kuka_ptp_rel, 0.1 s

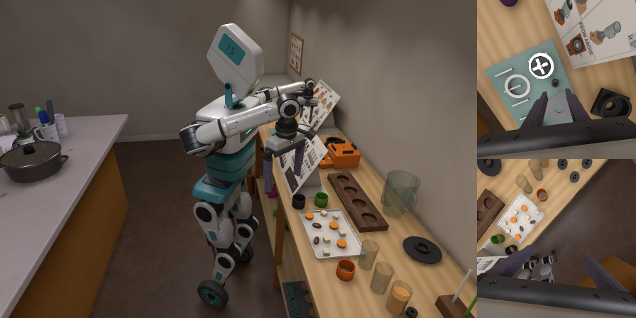R joints 145 52 -121 84 -60 109 -127, 430 -360 362, 0 0 -100, -42 -91 0, 128. L joints 125 108 -108 80 -102 104 -102, 243 689 114, 0 -2 -100, 97 25 -1, 46. Torso joints 389. Base. Camera 667 -1151 932, -39 76 -51, 90 44 -2

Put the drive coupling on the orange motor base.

L: PTP_REL {A1 -0.53, A2 0.26, A3 -0.99, A4 -0.42, A5 0.27, A6 -1.58, A7 -0.38}
